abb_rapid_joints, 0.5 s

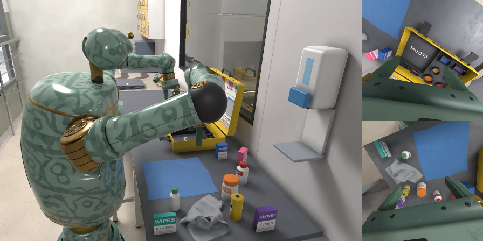R joints 125 18 -96 105 -99 103 -127, 411 -23 261, 0 0 -100, 0 100 0, 110. L joints 30 102 -14 112 139 -95 68, 403 446 227, 15 -19 -97, -35 91 -23, 110. Torso joints 274. Base. Camera 202 -849 663, 17 91 -38, 98 -18 3
T_ROB_R: MoveAbsJ [125.2,17.6,-96.0,105.4,-98.8,103.4,-126.8], vmax, fine, tool0;
T_ROB_R: g_MoveTo 110.0;
T_ROB_L: MoveAbsJ [29.8,102.5,-14.4,111.8,139.2,-94.9,67.5], vmax, fine, tool0;
T_ROB_L: g_MoveTo 110.0;
Set_torso [274.2];
Set_base [0.0,0.0,0.0];

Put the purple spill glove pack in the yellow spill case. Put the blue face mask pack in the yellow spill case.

T_ROB_R: MoveAbsJ [125.0,17.7,-96.2,105.4,-98.9,103.3,-126.8], vmax, fine, tool0;
T_ROB_L: MoveAbsJ [56.9,78.9,-42.0,104.9,127.7,-98.8,76.3], vmax, fine, tool0;
Set_torso [275.4];
Set_base [0.2,-0.2,0.0];
